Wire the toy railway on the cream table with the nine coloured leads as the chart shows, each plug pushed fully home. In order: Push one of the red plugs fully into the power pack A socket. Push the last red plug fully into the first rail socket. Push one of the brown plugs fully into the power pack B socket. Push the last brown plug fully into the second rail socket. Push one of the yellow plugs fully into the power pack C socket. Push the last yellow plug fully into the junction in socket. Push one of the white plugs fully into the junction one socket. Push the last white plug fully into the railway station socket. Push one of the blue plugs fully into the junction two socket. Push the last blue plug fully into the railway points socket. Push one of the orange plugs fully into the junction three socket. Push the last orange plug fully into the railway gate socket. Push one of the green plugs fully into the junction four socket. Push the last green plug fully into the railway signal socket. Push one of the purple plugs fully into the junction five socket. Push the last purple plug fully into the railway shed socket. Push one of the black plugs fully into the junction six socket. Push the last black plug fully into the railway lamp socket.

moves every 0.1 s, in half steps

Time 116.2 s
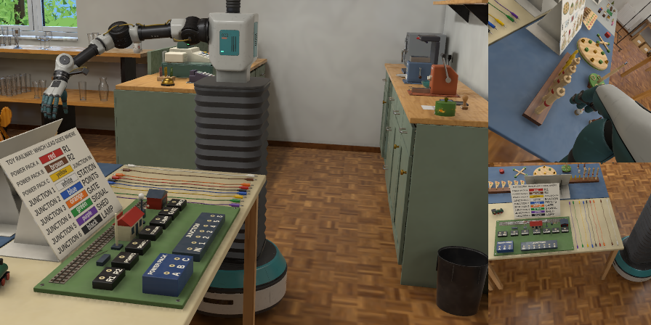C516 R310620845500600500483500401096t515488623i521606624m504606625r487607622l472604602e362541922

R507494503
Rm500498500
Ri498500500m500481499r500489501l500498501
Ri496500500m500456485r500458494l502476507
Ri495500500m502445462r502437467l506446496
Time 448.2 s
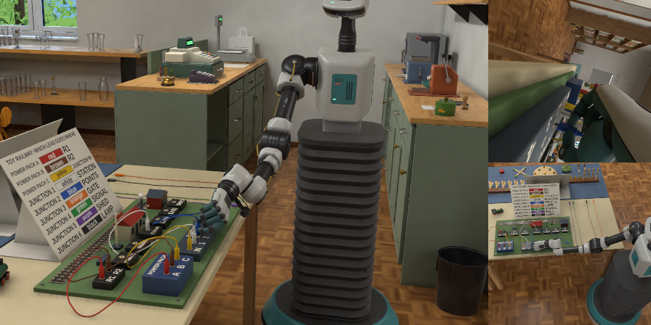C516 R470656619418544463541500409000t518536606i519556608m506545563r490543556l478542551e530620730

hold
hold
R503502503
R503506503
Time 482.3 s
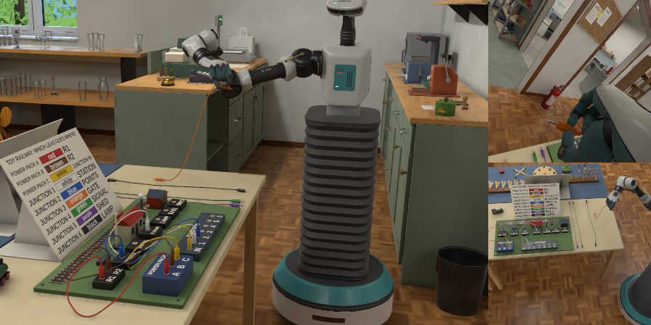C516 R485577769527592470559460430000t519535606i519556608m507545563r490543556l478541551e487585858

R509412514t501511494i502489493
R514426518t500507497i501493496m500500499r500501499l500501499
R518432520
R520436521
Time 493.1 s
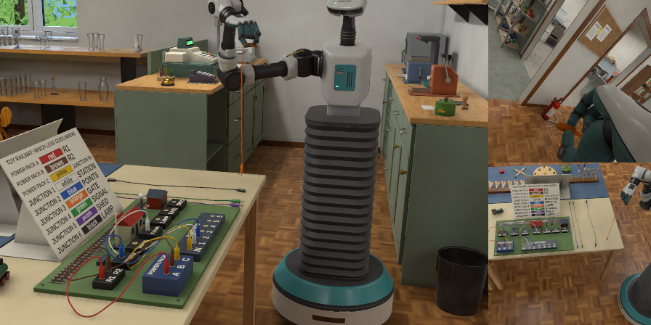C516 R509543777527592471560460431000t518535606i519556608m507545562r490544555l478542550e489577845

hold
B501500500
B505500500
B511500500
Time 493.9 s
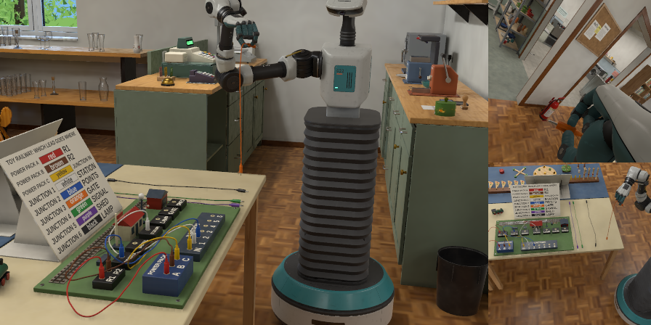C516 R507543766527592470560460431000t518535606i519556608m507545562r490544555l478542550e487577835

B542501501
B546501501
B549501501
B551500502
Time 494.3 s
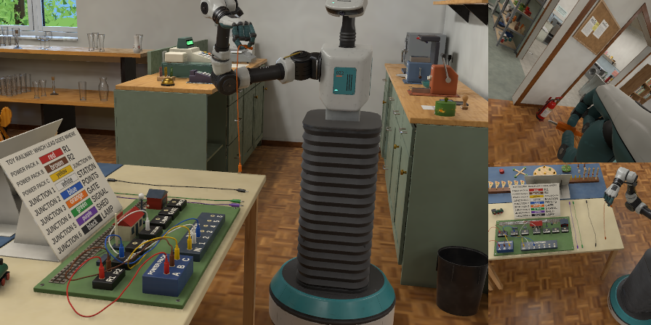C516 R504543746527592471560460431000t518535606i519556608m507545562r490544555l478542550e484577816

R502496501 B552500502
B553500502
B553500501
B551500501
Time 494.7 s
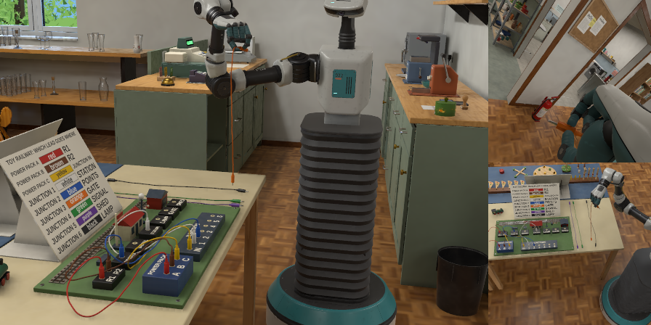C516 R500543725528592471561460431000t518535606i519556608m507545562r490544555l478542550e480577795

B549501501
B544501501
B540500501
B536500501
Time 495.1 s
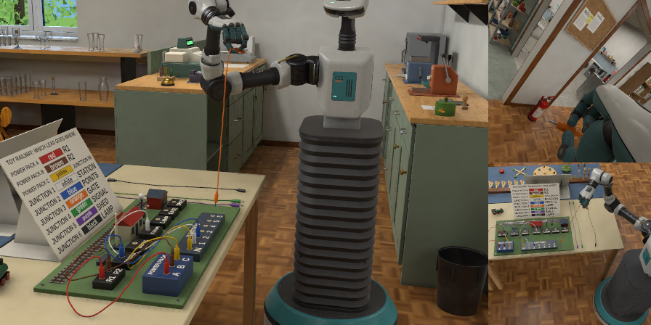C516 R497543707528592471561460431000t518535606i519556608m507545562r490544555l478542550e477577776

B531500501
B524500501
B517500501
B511500500
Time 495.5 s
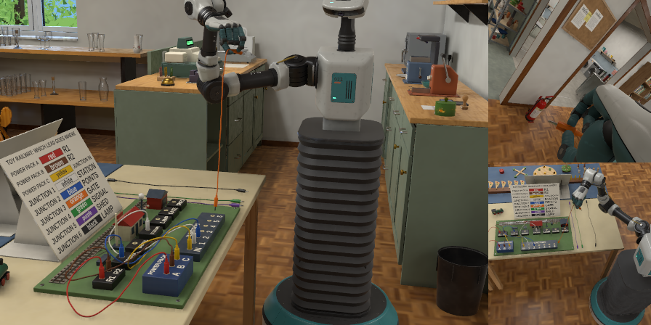C516 R496543697528592471561460432000t518535606i519556608m507545562r490544555l478542550e475577766

hold
hold
hold
hold
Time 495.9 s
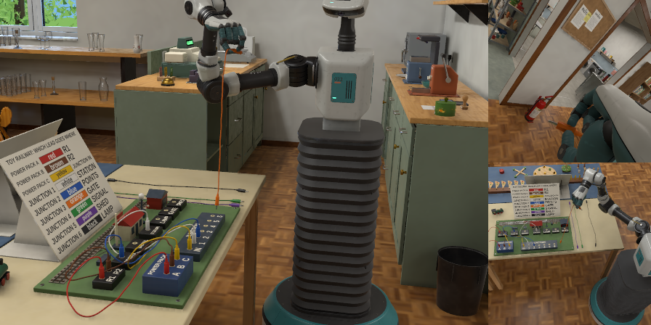C516 R496543698528592471561460432000t518535606i519556608m507545562r490544555l478542550e475577765

hold
hold
hold
hold
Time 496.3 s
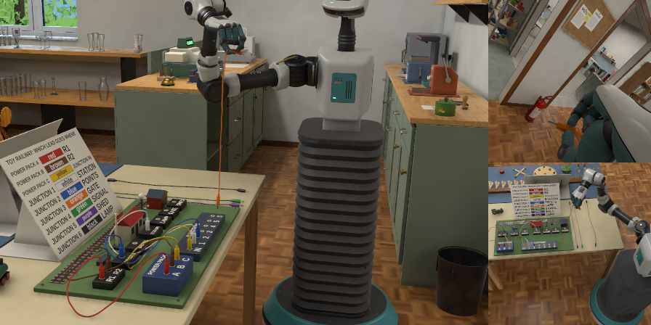C516 R496543697528592471561460432000t518535606i519556608m507545562r490544555l478542550e475577764

hold
hold
hold
hold
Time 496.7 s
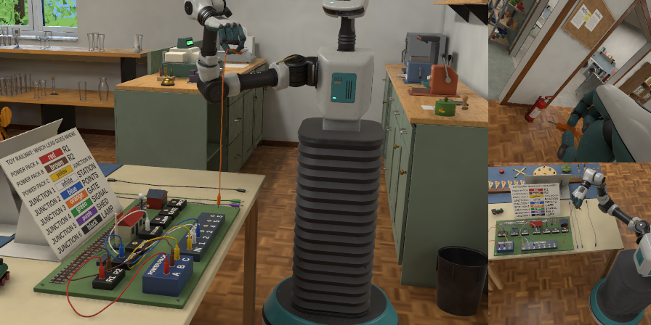C516 R496543697528592471561460432000t518535606i519556608m507545562r490544555l478542550e475577764

hold
hold
hold
hold
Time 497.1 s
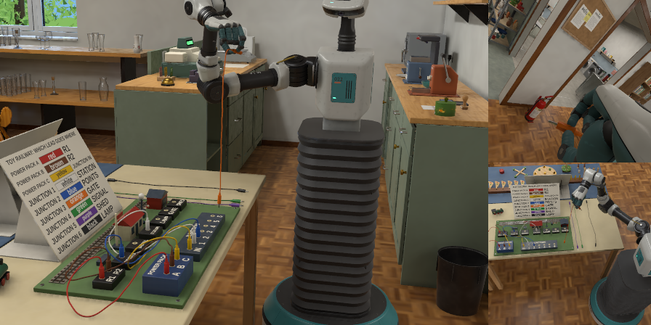C516 R496543697528592471561460432000t518535606i519556608m507545562r490544555l478542550e475577764

hold
hold
hold
hold
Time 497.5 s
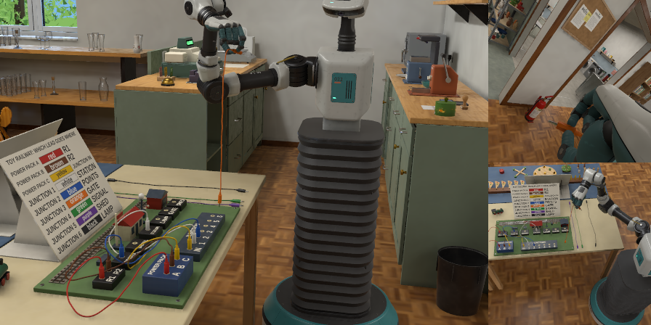C516 R496543697528592471561460432000t518535606i519556608m507545562r490544555l478542550e475577764

hold
hold
hold
hold
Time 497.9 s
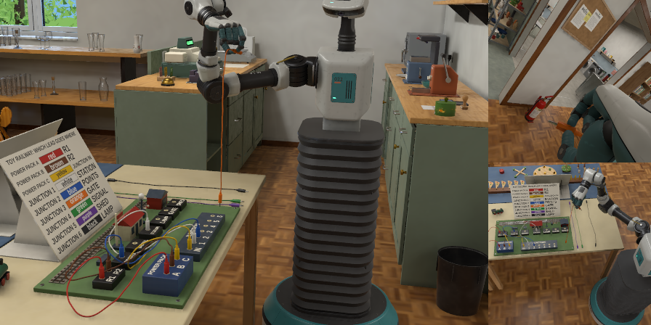C516 R496543697528592471561460432000t518535606i519556608m507545562r490544555l478542550e475577764

hold
hold
hold
hold
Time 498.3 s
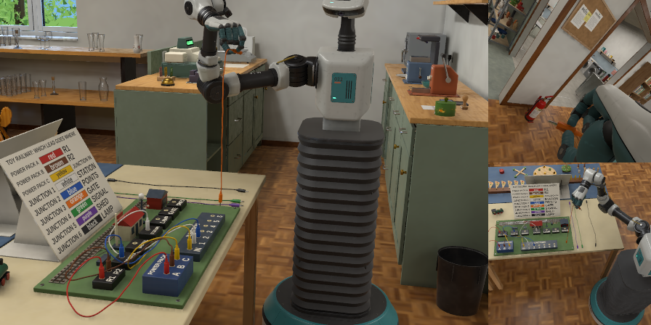C516 R496543697528592471561460432000t518535606i519556608m507545562r490544555l478542550e475577764

hold
hold
hold
hold
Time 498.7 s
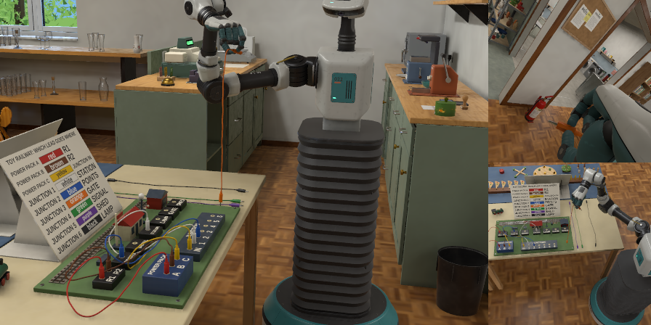C516 R496543697528592471561460432000t518535606i519556608m507545562r490544555l478542550e475577764

hold
hold
hold
hold
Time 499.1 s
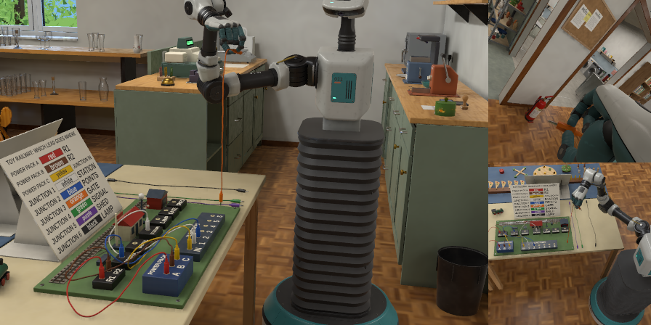C516 R496543697528592471561460432000t518535606i519556608m507545562r490544555l478542550e475577764

hold
hold
hold
hold
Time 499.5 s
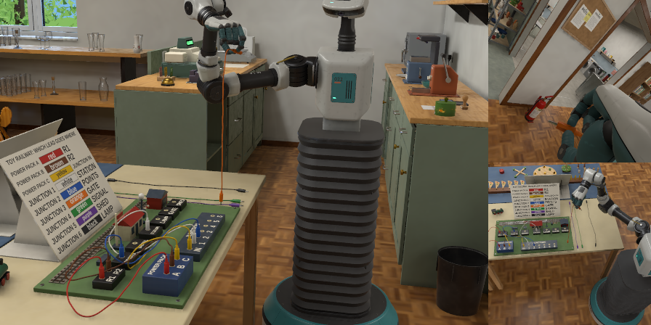C516 R496543697528592471561460432000t518535606i519556608m507545562r490544555l478542550e475577764

hold
hold
hold
hold
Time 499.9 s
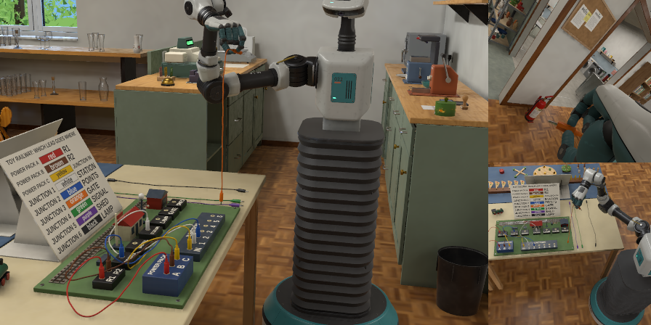C516 R496543697528592471561460432000t518535606i519556608m507545562r490544555l478542550e475577764

hold
hold
hold
hold
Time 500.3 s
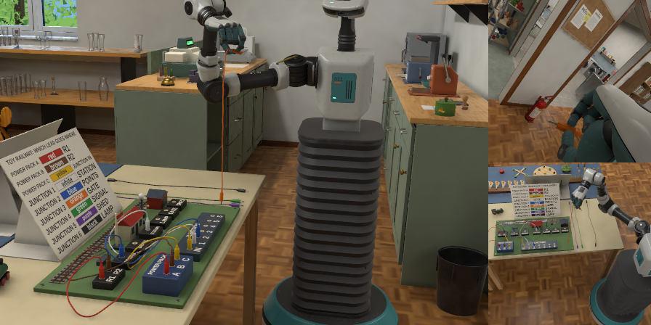C516 R496543697528592471561460432000t518535606i519556608m507545562r490544555l478542550e475577764

hold
hold
hold
hold
hold
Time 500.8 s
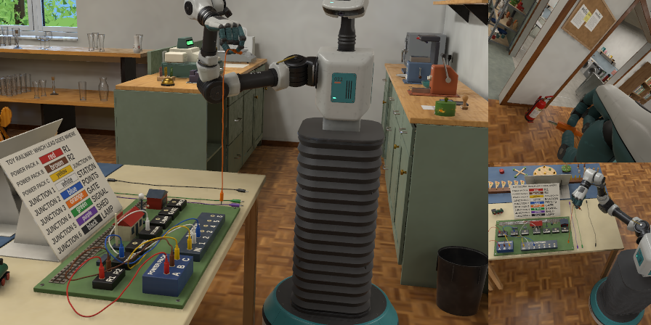C516 R496543697528592471561460432000t518535606i519556608m507545562r490544555l478542550e475577764

R484506492499502504500
R463516479499504508500
R440528466497508514500
R430538460495510519500t502508497i502492495m500500501l500499501
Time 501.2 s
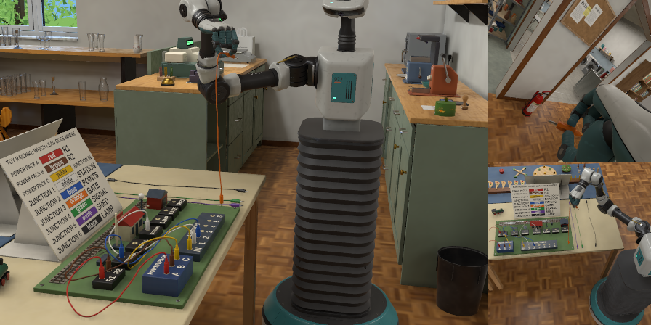C516 R490545694524592470561462431000t518535606i519556608m507545562r490544555l478542550e476577762

R438556461493512525500t502509496i502491494
R454570465491514533500t502511494i503489493
R467576470490516537500t501513493i502488491
R472578472489516539500t501511494i503489493
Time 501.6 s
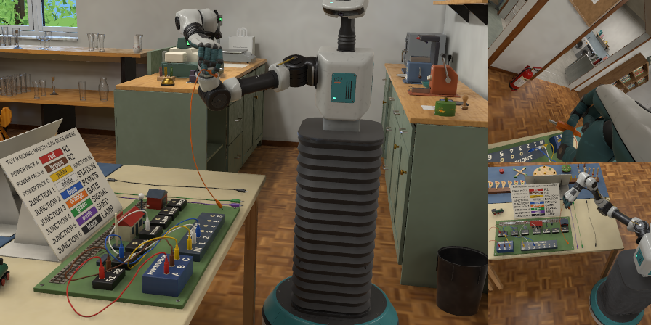C516 R476560685500593463561471426000t519535606i519556608m507545563r490544555l478541551e477584765

R474578473490516537500t501513494i503488492
R475580471490516537500t501508496i502491495m500500499l501501500
R477582465490516537500t500506497i501493496
R479584460492516538500
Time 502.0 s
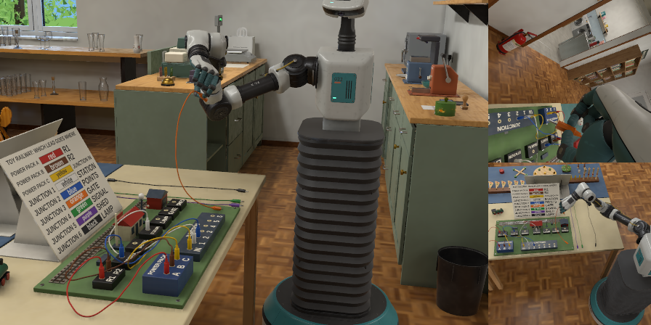C516 R469577679472587459559481421000t519535606i519556608m507545562r490544555l478542551e478595771

R485588451491516535500t501508496i502491494
R491592441491514533500t501510495i502490493m500500501
R496590432492514531500t501512494i503489492
R504586424493512529500t501514493i503487492
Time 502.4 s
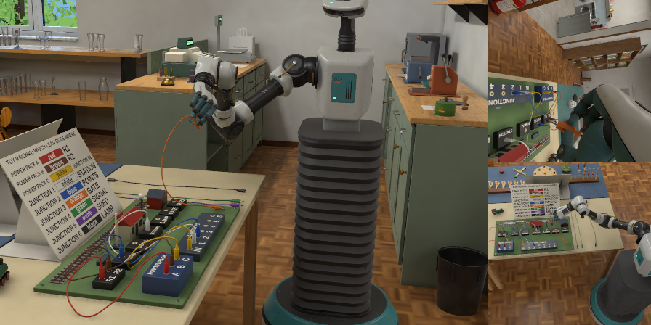C516 R465593669452577458555489417000t519535606i519556608m507545562r490544555l478542551e491612763

R509584422494512528500t501515492i503486491
R511584421494512526500t501516491i503485490
R512582419493512525500
R510582418493510525500
